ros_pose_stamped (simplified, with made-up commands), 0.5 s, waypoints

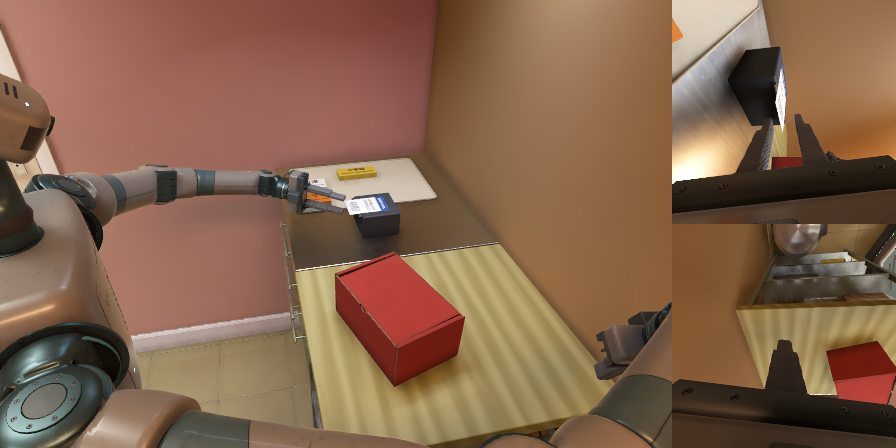R 798 -383 1125, 21 37 -91, -87 49 0, 0. L 763 438 1017, 66 -74 -11, 13 -4 99, 35. Base. Camera 195 -593 1745, 39 73 -56, 88 -48 -2
right_pose: {position: {x: 0.7979, y: -0.3835, z: 1.1246}, orientation: {x: -0.491, y: 0.844, z: 0.111, w: 0.186}}
right_gripper: {position: 0.0000}
left_pose: {position: {x: 0.7627, y: 0.4383, z: 1.0166}, orientation: {x: 0.688, y: 0.288, z: 0.214, w: 0.630}}
left_gripper: {position: 0.0350}
base: {forward: 0.0000, left: 0.0000, turn_left: 0.000}

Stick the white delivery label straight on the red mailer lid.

right_pose: {position: {x: 0.7980, y: -0.3837, z: 1.1244}, orientation: {x: -0.491, y: 0.844, z: 0.111, w: 0.187}}
left_pose: {position: {x: 0.7863, y: 0.4309, z: 1.0132}, orientation: {x: 0.689, y: 0.289, z: 0.214, w: 0.630}}
base: {forward: 0.0001, left: 0.0002, turn_left: 0.000}
